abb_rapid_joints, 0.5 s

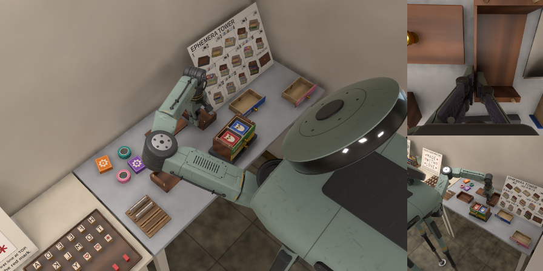R joints -30 104 95 100 -103 -83 -69, 708 -176 835, 0 0 -100, 0 -100 0, 4. Torso joints 621. Base. Camera 56 503 2005, 39 -44 -81, -74 -67 0
MoveAbsJ [-30.1,103.6,95.3,100.4,-102.6,-82.5,-68.6], vmax, fine, tool0;
g_MoveTo 3.6;
Set_torso [620.7];
Set_base [0.0,0.0,0.0];

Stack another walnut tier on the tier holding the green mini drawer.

MoveAbsJ [-30.3,105.4,92.3,99.6,-104.9,-85.3,-68.1], vmax, fine, tool0;
g_MoveTo 0.0;
Set_base [0.0,-0.2,0.0];
